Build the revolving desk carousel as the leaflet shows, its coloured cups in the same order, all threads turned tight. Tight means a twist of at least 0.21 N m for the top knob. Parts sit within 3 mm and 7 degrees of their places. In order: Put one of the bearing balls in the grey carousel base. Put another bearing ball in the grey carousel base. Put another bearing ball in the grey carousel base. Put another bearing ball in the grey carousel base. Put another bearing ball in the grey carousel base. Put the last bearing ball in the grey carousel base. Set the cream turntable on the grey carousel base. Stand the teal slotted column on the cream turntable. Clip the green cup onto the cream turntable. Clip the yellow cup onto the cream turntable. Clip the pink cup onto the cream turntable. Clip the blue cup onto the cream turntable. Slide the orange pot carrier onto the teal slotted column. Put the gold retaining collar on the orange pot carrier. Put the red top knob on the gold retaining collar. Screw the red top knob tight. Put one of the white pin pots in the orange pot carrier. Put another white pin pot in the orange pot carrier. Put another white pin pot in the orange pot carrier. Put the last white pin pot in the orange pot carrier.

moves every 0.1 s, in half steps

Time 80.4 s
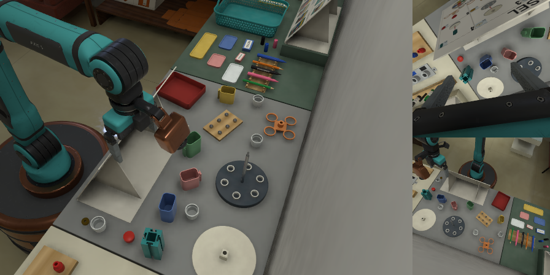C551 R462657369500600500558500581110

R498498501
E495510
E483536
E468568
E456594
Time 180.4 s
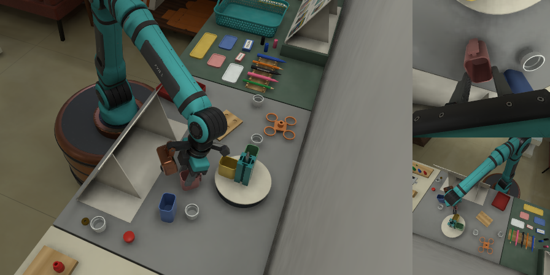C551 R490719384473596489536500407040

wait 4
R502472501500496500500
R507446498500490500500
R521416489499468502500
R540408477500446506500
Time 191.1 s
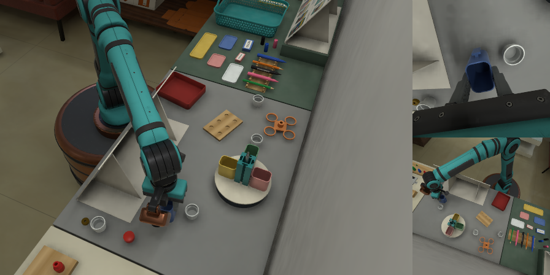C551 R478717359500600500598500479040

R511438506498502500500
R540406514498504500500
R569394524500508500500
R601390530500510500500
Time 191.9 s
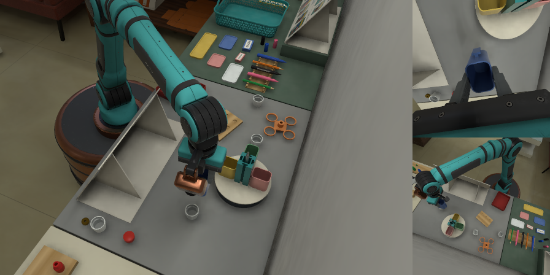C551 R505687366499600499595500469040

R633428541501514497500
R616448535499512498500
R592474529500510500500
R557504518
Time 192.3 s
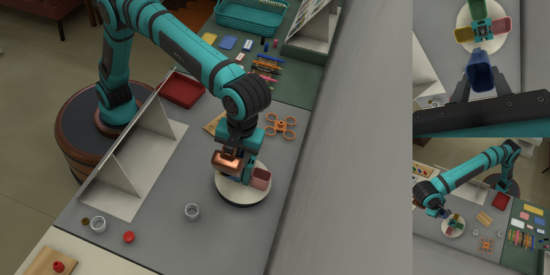C551 R526677372500600499592500462040

R531526511
R509524505
R502512504
hold
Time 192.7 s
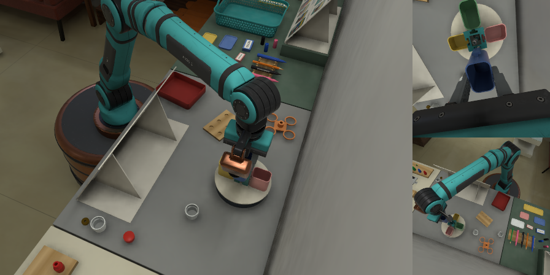C551 R530681373500600500592500461040

hold
hold
R499500503
R498504501502500499500
R498508501
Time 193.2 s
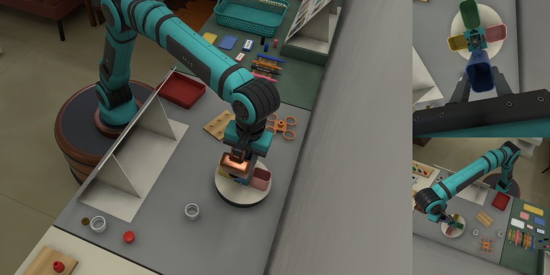C551 R530682373500600500592500461040

R498510501
R499512503
R499510503
hold
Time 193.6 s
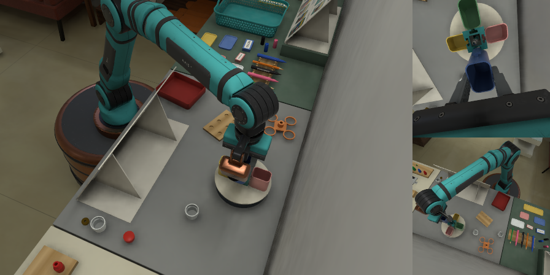C551 R530684373500600501592500461040

hold
R499498503
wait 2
R500510504
R500526504
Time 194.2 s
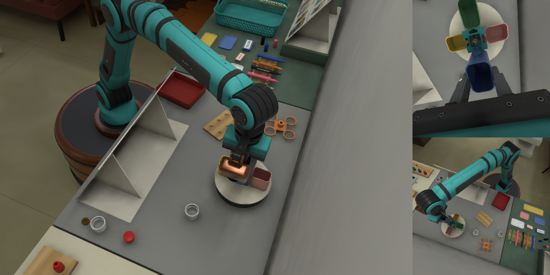C551 R530686373500600501592500461040

R500548504
R501560502
R501568502
R501570502
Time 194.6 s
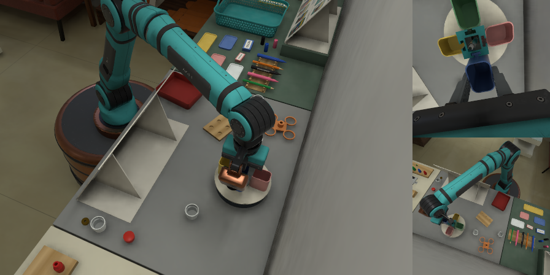C551 R530697373500600501592500461040

R499564503
R499554503
R499538503
R499526503
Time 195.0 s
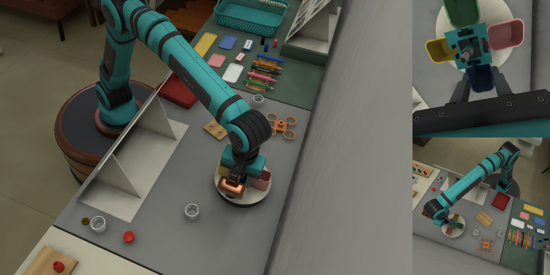C551 R530706373500600501592500461040

R499512503
hold
hold
hold
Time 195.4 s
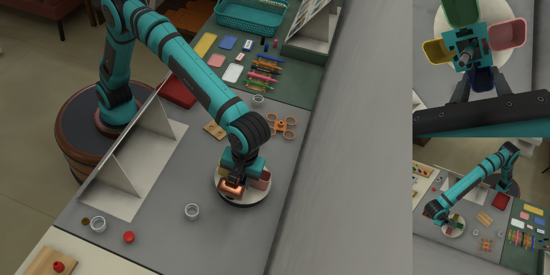C551 R530707373500600501592500461040

hold
R501498502500500500512
hold
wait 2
R499492503
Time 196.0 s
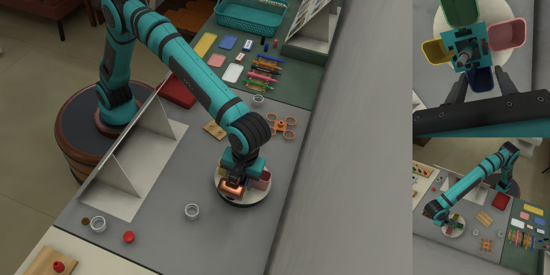C551 R530708373500600501592500461052

R499470503
R500444504
R506422513
R514416527
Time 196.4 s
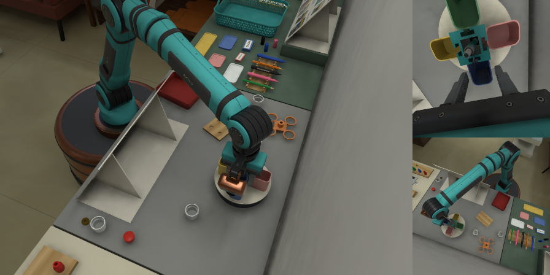C551 R530702373500600501592500461052

R530432555499504503500
R544452583499508503500
R560480609499514503500
R570500624500518500486
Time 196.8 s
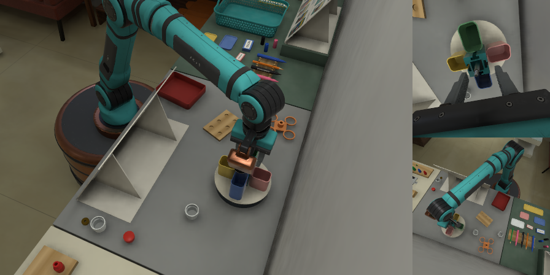C551 R537691385499600500590501457052

R576516630500520500500
R577522631502520499500
R579528630502518499500
R578530630502518499500
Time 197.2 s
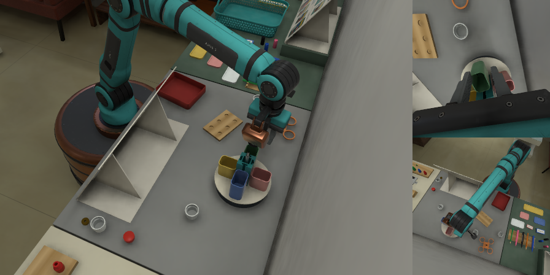C551 R551695408499600500584501446038

R578532630499518498500
R577536629499518498500
R578540626500516497500
R575546621502516499500
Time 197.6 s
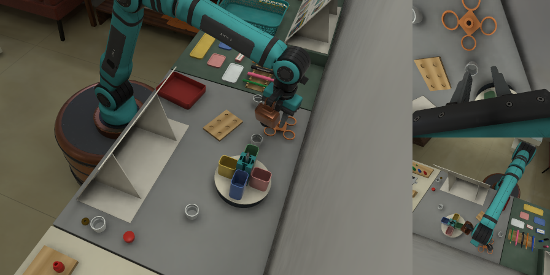C551 R565701430499600499578500438038

R565550607502514499500
R552554587502512499500
R532554554501508499500
R517550528
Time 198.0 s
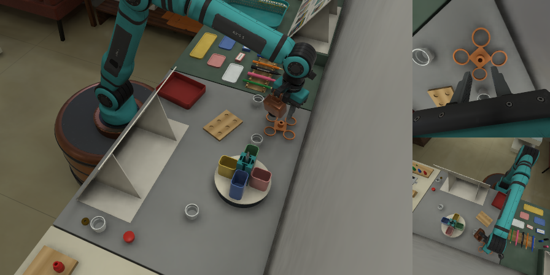C551 R575711447500600500573500432038

R504532507
R500514503
hold
hold
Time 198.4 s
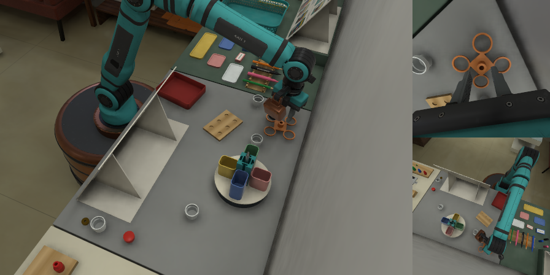C551 R576715448500600500573500431038

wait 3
R496498498
R497498497
hold
hold
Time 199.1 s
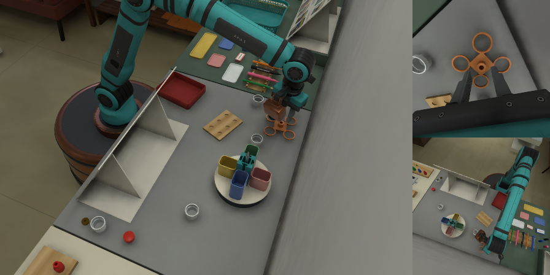C551 R576716447500600500573500431038

R497498500
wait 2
R497512500
R497528500
R497544500
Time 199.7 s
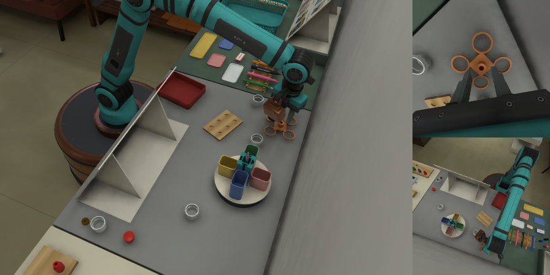C551 R575718447500600500573500431038

R497546500
R497538500
R497526500
R497514500
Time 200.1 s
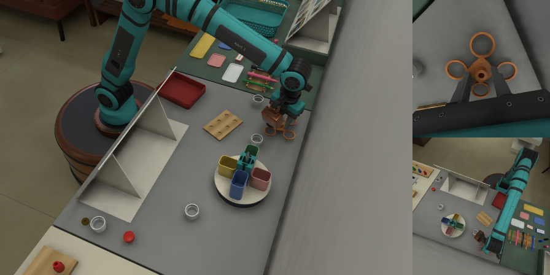C551 R575725447500600500573500431038

hold
hold
R500496500499500499489
hold
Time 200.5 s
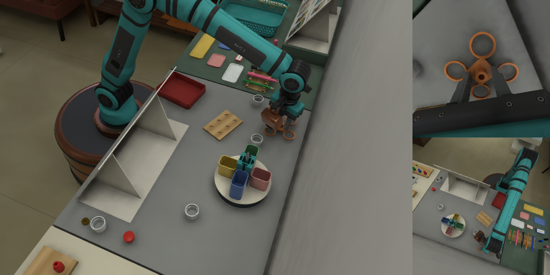C551 R575726447500600500573500431032

hold
hold
R497498500500500500473
hold
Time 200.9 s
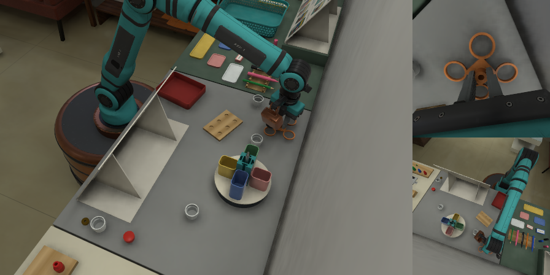C551 R575726447500600500573500431020

hold
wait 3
R497470497
R492442491
R478410471500502500500
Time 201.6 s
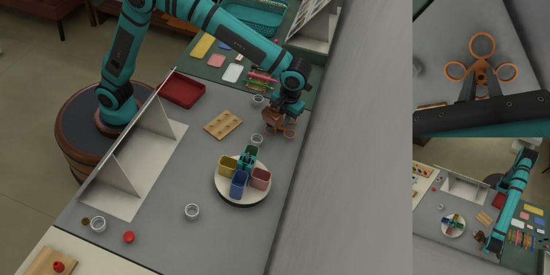C551 R575724447500600500573500431020

R462400448500504500500
R447396421500508500500
R437400406500508500500
R430406395500510500500
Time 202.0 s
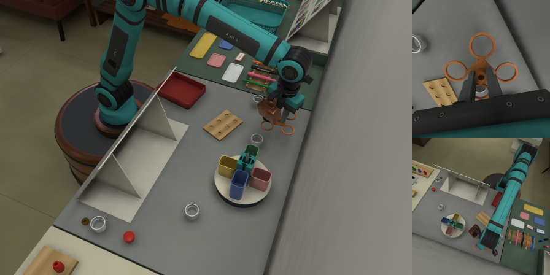C551 R567705435500600500570500429020

R427412389500508500500
R425418387500510500500
R425420387500510500500
R424422388499510501500
